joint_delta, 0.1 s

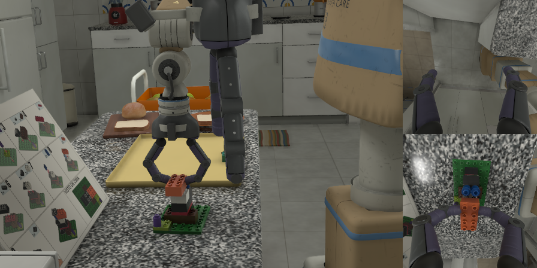R joints 91 5 -114 85 -66 2 3, 383 -104 88, 0 0 -100, -98 21 0, 26, tips 0 -22 129, 0 20 130. L joints 142 -11 124 114 49 37 -101, 334 426 323, 0 0 -100, 0 -100 0, 126, tips 0 75 146, 0 -74 147. Torso joints 533. Base. Camera 383 944 473, -5 -96 -26, -100 6 -4

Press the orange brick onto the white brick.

R499501500501501498500485t500513493i500480489 B500500500
